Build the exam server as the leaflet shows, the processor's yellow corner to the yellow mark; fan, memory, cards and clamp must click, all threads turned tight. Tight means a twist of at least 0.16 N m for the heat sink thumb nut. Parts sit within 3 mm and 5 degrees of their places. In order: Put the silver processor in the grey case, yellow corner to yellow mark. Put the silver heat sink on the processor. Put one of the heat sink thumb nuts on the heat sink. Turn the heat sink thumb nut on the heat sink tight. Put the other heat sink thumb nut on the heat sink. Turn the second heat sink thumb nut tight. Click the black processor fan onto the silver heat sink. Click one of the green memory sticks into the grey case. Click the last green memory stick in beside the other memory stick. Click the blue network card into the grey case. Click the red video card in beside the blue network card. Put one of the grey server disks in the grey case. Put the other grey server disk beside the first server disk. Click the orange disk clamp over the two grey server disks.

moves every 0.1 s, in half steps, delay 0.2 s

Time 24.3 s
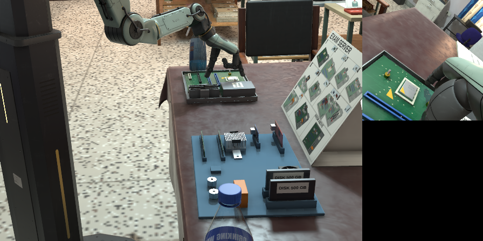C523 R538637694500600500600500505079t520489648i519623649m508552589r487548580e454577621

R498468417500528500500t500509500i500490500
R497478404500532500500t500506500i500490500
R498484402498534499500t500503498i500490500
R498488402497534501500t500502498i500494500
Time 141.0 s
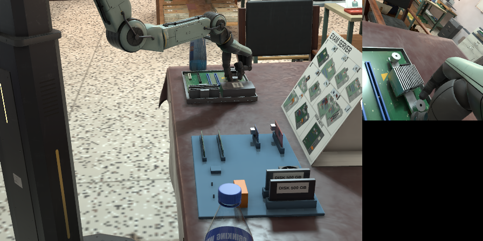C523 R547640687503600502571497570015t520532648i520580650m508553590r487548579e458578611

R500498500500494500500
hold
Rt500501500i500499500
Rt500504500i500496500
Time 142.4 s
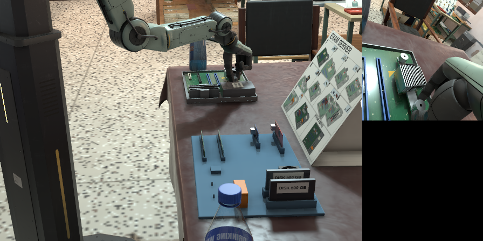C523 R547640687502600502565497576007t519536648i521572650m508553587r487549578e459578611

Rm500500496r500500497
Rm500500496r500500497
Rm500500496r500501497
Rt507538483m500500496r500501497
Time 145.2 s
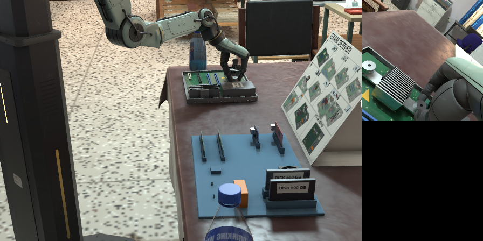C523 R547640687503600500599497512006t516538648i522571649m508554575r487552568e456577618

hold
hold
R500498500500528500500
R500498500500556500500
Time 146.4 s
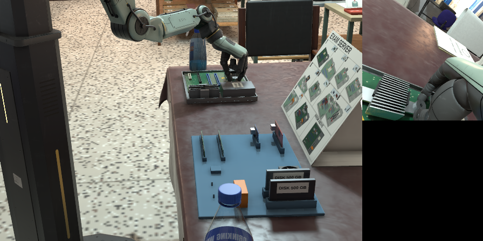C523 R547640687503600500597497475006t517538648i522571649m508554575r487552568e460573627

R497498501500510500500
hold
hold
R499498502500522500500
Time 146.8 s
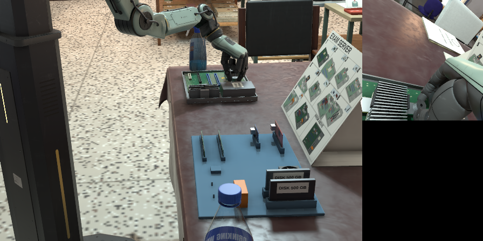C523 R547640687503600499592497461006t517538648i522571649m508554575r487552568e462571630

R499498502500538500500
R499498502500526500500t517540482i506466484
R498498499500510500500
R498498499
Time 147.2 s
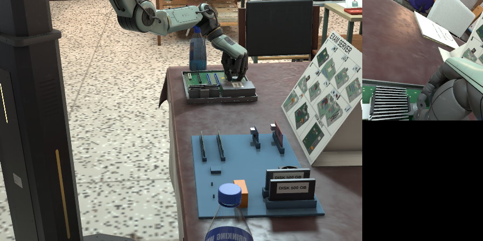C523 R547640687502600499585497447006t516538648i522571649m508554575r487552568e464568634

Rt519540481i506466483
R500498500499504502500
R500498500499512502500
R500498500500520500500
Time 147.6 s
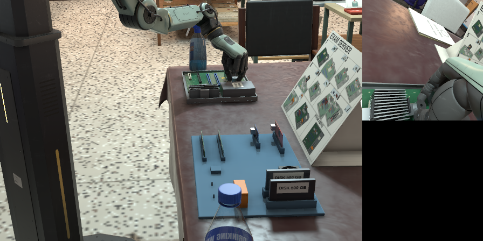C523 R547640687502600499584497445006t516538648i522572650m508554575r487552568e465567635

R498498499500516500500
hold
hold
Rt515531489i504474489
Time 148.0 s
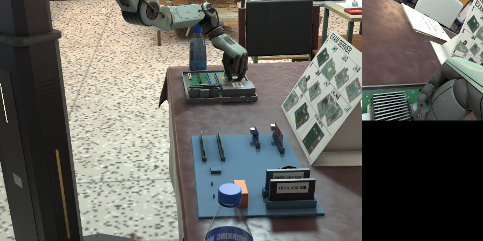C523 R547640687502600498579497438006t517538648i522572650m508554575r487552568e467565637

Rt506511497i501491497
Rt500499500i501500500
R499500502i501500500
Ri501500500
Rt501500500i500500499
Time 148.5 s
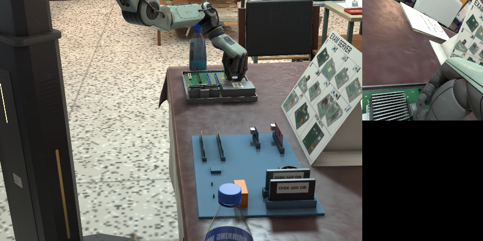C523 R547640687502600498578497438009t516536648i522574650m508554575r487552568e467565638

Rt501498500i500502500
Rt502495500i499505500m500499504r500498503
Rt502496500i498505500m500499507r500497507
Rt502498500m500501508r500497508
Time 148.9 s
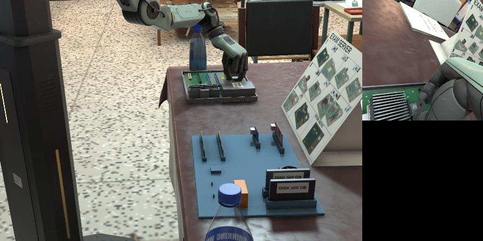C523 R547640687502600498578497437013t517534648i522577650m508553576r487552568e467565638

Ri499501500m500500505r500499507
Rt501501500r500499505
Ri500499500m500500503
Rt501501501r500500502
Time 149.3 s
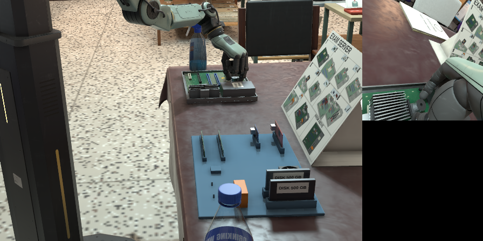C523 R547640687502600498578497437016t519532648i520581650m508553584r487549578e467565638

R500500500500496500500m500500503
R500500500500484500500m500500503
R500500500500470500500
R500500500500464500500m500500502
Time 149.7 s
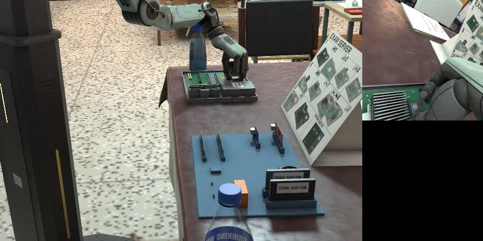C523 R547640687502600498581498442015t520533649i520580650m508553587r487549579e466566636

R501500498501462498500
R501500498501462498500
R500500500500462500500
R500500500500462500500
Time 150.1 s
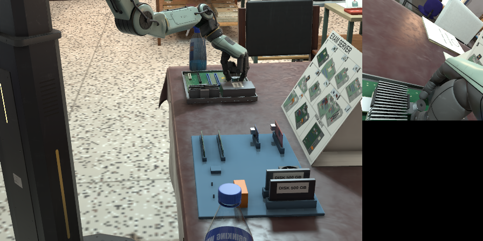C523 R547640687502600499595497468015t520533649i520580650m508553589r487549580e461572628

R500500500503464499500
R500500500503464499500
R500500500500462500500
R500500500500464500500
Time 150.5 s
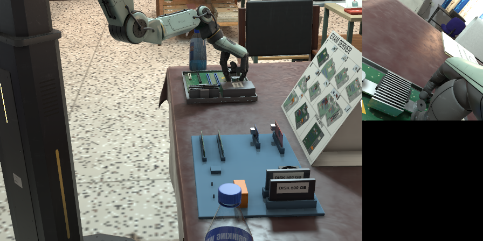C523 R547640687503600500600497496015t520533649i520580650m508553589r487549580e457576621

R500500500503466499500
R500500500503466499500
R499500497500466500500
R500500500500466500500
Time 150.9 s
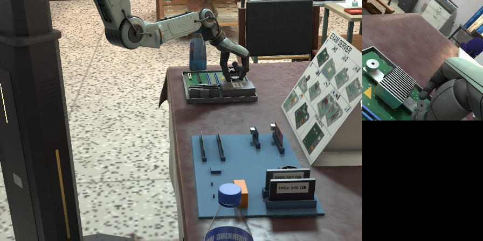C523 R547640687503600500597497524015t520533649i520580650m508553589r487549580e455578615

R502500501502466501500
R500500500502468501500
R500500500500468500500
R501500498500466500500
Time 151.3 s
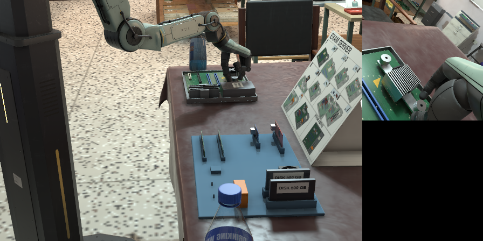C523 R547640687502600501586497551015t520533649i520580650m508553589r487549580e456579613

R500500500502466501500
R500500500502466501500
R500500500500468500500
R501500498500480500500
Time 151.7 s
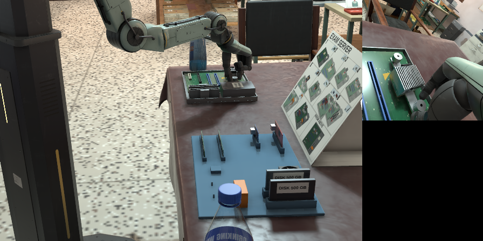C523 R547640687502600502572497570015t520533649i520580650m508553589r487549580e458578611

hold
hold
Rt500503500i500499500
Rt500506500i501495500
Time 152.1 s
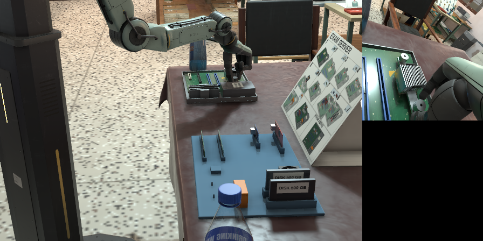C523 R547640687502600502565497576015t520533649i520580650m508553589r487549580e459578611

hold
Rt500501499i501495500
Rt500500499i500496500
Rt500503499i500499500
Rt501519495i502486495m500500499r500500498
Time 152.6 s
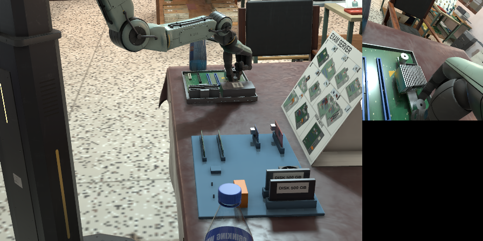C523 R547640687502600502565497576009t520535649i521574650m508553589r487549579e459578611

Rt503533488i505472488m500500496r500500496
Rt505542482i507463482
Rm500500496r500500496
Rm500500496r500500497
Rm500500496r500500497
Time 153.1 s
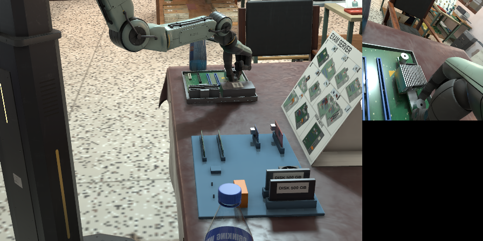C523 R547640687502600502565497576006t520538648i521573650m508553584r487549575e459578611

Rm500500496r500501497
hold
Rm500500496r500501497
hold
